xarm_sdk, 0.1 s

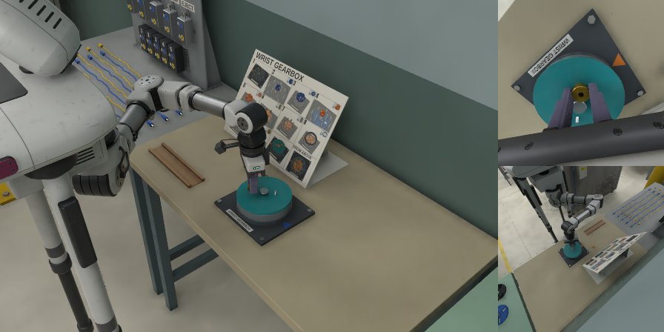R 615 -120 86, 0 0 -100, 45 89 0, 24. Base. Camera -62 -958 998, 49 62 -62, 78 -63 -2
arm.set_servo_cartesian([615.1, -119.7, 86.2, -180.0, -0.1, 153.0])
arm.set_gripper_position(186)
base.move(0.0, 0.0, 0.0)

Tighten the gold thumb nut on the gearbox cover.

arm.set_servo_cartesian([615.8, -118.7, 87.3, -180.0, -0.1, 129.8])
arm.set_gripper_position(264)
base.move(0.0, -0.1, 0.0)
